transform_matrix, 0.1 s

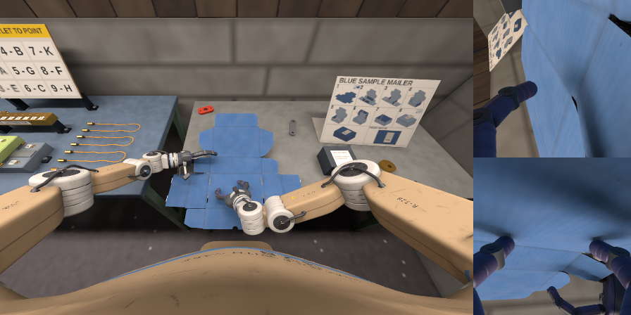R 370 30 816, 70 31 -65, -40 92 0, 73, tips 0 -45 146, 0 44 146. L 498 104 849, 31 -92 -25, 18 31 -93, 33, tips 0 27 147, 0 -22 147. Base. Head 0 54. Camera 89 0 1412, 58 0 -81, 0 -100 0
right matrix: -0.594 -0.402 0.697 0.370 -0.260 0.916 0.307 0.030 -0.761 0.001 -0.649 0.816; gripper: 0.073; thumb: 0.000 -0.045 0.146; index: 0.000 0.044 0.146
left matrix: -0.934 0.184 0.306 0.498 -0.239 0.314 -0.919 0.104 -0.265 -0.931 -0.249 0.849; gripper: 0.033; thumb: 0.000 0.027 0.147; index: 0.000 -0.022 0.147
base: 0.000 0.000 0.000
head: -0.001 0.948

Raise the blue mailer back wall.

right matrix: -0.599 -0.408 0.689 0.370 -0.269 0.913 0.306 0.028 -0.754 -0.002 -0.657 0.806; index: 0.000 0.044 0.148
left matrix: -0.889 0.369 0.269 0.491 -0.135 0.352 -0.926 0.104 -0.437 -0.860 -0.263 0.855; gripper: 0.013; thumb: 0.000 0.015 0.144; index: 0.000 -0.010 0.142
